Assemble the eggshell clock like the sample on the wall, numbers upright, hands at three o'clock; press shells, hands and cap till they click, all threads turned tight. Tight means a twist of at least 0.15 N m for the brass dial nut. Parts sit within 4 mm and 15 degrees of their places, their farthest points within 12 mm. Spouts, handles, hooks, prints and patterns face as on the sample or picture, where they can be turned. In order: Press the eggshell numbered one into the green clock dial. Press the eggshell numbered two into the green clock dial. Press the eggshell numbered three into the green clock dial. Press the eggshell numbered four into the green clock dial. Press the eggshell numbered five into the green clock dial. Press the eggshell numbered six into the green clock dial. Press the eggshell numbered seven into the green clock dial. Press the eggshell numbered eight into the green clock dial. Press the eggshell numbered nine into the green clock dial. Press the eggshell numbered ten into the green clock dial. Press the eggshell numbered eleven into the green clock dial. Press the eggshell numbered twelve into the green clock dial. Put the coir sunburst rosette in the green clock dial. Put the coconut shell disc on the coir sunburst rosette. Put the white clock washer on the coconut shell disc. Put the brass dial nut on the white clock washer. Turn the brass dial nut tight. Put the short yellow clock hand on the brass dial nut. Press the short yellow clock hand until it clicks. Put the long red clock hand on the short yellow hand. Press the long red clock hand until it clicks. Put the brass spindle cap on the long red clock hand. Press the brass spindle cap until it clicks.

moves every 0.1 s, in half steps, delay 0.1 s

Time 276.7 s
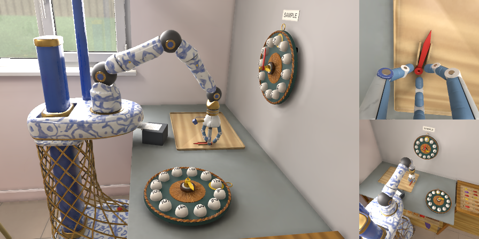C522 R543661567500600500526500597027t500478647i518510645m481512647e490537556

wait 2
R502516498
R502520496i502502504
R502522496
Ri503503505
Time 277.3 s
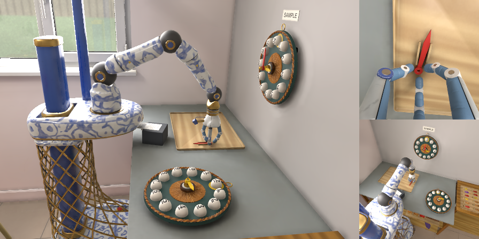C522 R543661567499600501526499597027t500478647i518510645m481512647e491538556

hold
Ri504504505
Rt500503500i502502504m503498500
Rt500505500i499500502m505497500
Rt500505500i498500502
Rt500505500m505497500
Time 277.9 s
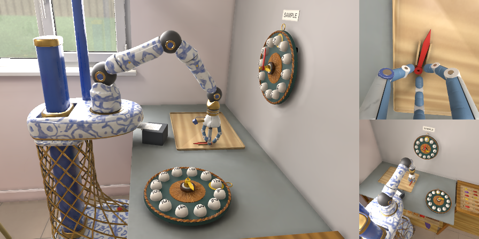C522 R543661567499600501526499597023t500481647i518509645m483510647e491538556

Rt500505500i499500502m505497500
Rt500505500m505497500
Rt500501499i503502502m502499499
Rt500504498i498500501m505496497
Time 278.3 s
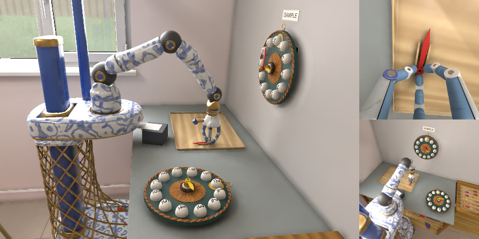C522 R542661568499600501526499597016t500486647i517509644m488508648e491538556

R502516494498502498500t500505497i496498500m507495495
R500496490498514498500
R497474480498528498500
R487458454498542498500t500502499i497498500
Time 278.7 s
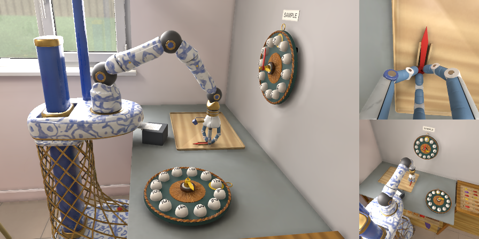C522 R543661566499600501530500595009t500490645i516509644m492505644e490537556

R478456427500554500500t500503499i497499499m503498499
R475464415500560500500t500498502i503502502m496502503
R484482444500540500500t500500502i500501502m498501503
R493496482t500501502i500500503m500500503
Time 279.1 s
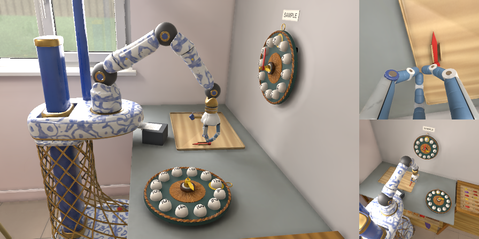C522 R539652552500600500564500577005t500491645i513508644m494504644e485528552

Rt500504500m502499501
R500500500500500500500t500505500i497498500m504498500
Ri495497500m504497500
R504500508500508500500t500492500i501500500m494503500
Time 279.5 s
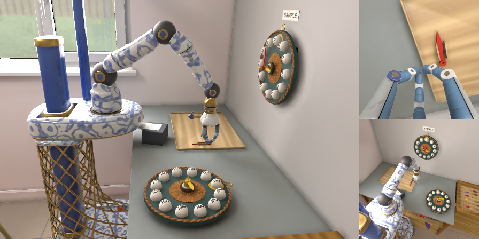C522 R538652550501600500569499573005t500493647i513508647m493505647e484528551

R511502522500520500500t500485499i506504500m488506499
R519506537500534500500i508505500m488506499
R526508551500546502500
R528506555500552502500t500497500
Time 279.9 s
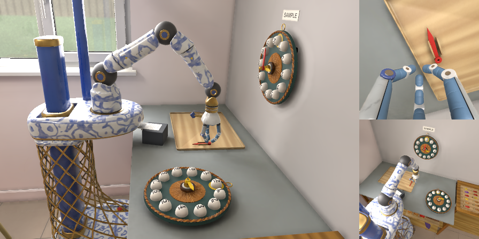C522 R541653556500600500582500558023t500480646i517510647m484510647e486530558

R526506551500552500500
R521506539500548500500
R515502528500540500500
R506502516500526500500
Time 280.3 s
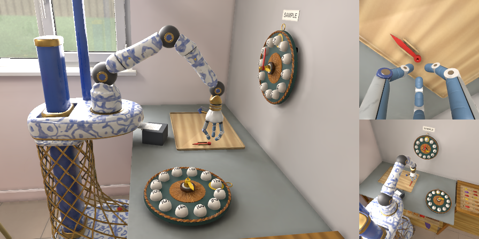C522 R546654566499600500597501523028t500478646i519511647m481511647e489534567

R502500506
hold
hold
R500516500
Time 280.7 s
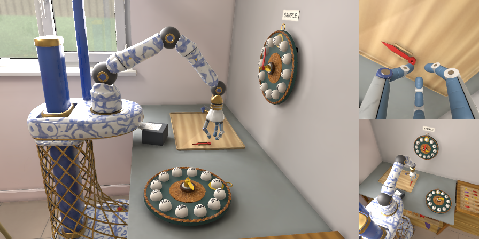C522 R547654567500600500599500515028t500478646i519511647m481511647e489534567

R500530500
R502530500
R502520500
R500510500
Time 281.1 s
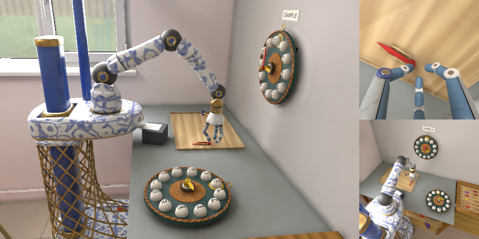C522 R547659567499600500599501516028t500478646i519511647m481511647e491538568

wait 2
R500502498
hold
R504502500t500499501
R510502502
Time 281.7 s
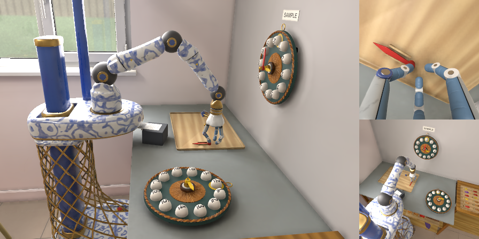C522 R547660567499600500599501516028t500478646i519511647m481511647e491539567

R516504503
R522504503t500501500
R522504503
R522504503
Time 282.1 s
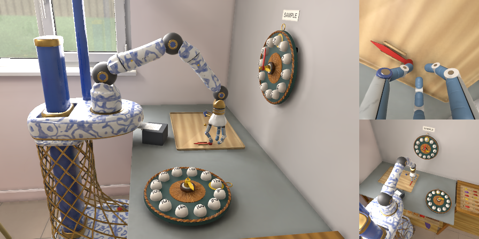C522 R551660568499600500599501516029t500477647i519511647m481511647e492541568

R516504503t500501500
R508502502
R504494500
R502484500500498498500
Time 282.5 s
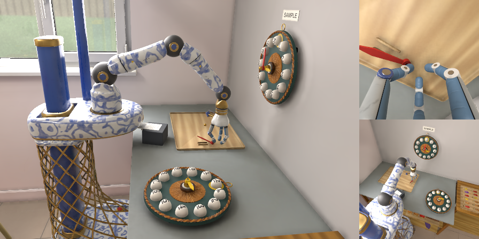C522 R553660568499600500599501516027t500479647i519511647m481511647e493543568

R496484500500486498500
R492490498500470500500
R492492496500456500500
R488492496500444500500
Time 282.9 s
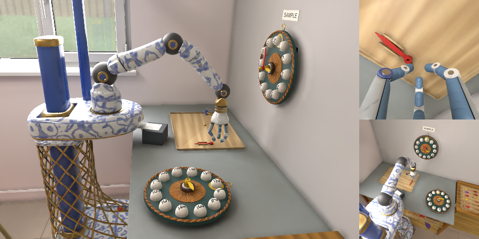C522 R553657568500600500595500531028t500479647i519511647m481511647e492541567

R486496498500440500500
R486498498500438500500
R486500498500438500500
R488500498500442500500
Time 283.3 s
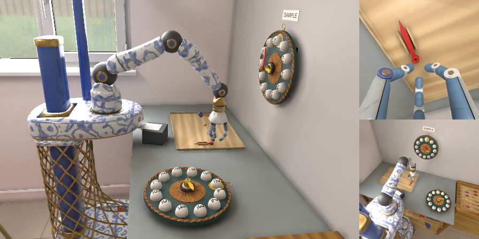C522 R549657568500600500566500575028t500479647i519511647m481511647e491537561

R490502498500454500500
R492504498500466500500
R494502498500482500500
hold
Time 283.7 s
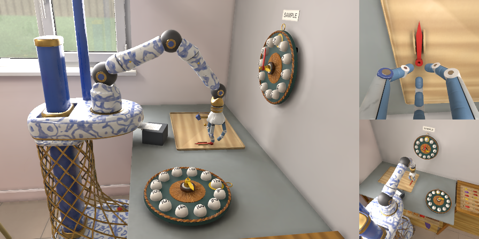C522 R548657567500600500545500590028t500479647i519511647m481511647e490537559

R500500500500500500500
hold
R498500500
R490502500500504500500
R482508501500508500500
R486516500
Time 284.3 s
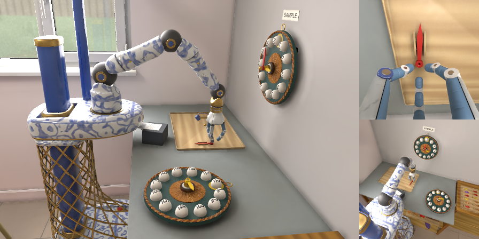C522 R547658567500600500545500589028t500479647i519511647m481511647e490537559

R496522500
R500520498
R500512498
R500506500
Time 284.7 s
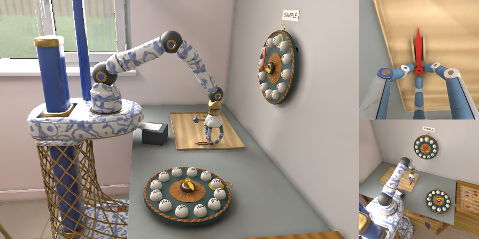C522 R545662567500600500547500588028t500479647i519511647m481511647e491539559

hold
hold
Rt500503500i497498500m503498500
Rt500506500i495497500m505497500
hold
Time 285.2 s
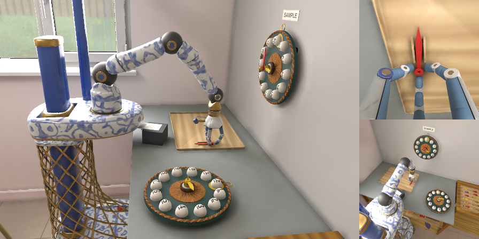C522 R545662567500600500547500588025t500480647i518511647m482510647e491539559

Rt500506500i495497500m505497500
Rt500506500i495497500m505497500
Rt500501500i499499500m505497500
Rt500503498i496497498m504498498
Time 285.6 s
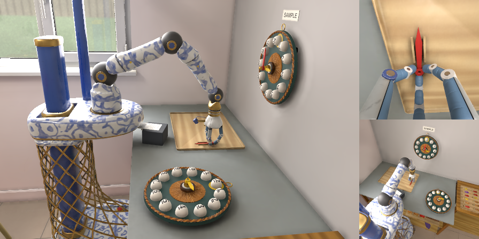C522 R545662567500600500547500588015t500485648i514508648m487508648e491539559

Rt500506496i491495495m508496495
R498498498500502500500t500508496i490494494m508495494
R498478492500514500500
R493458482500530500500i491495495m508496496
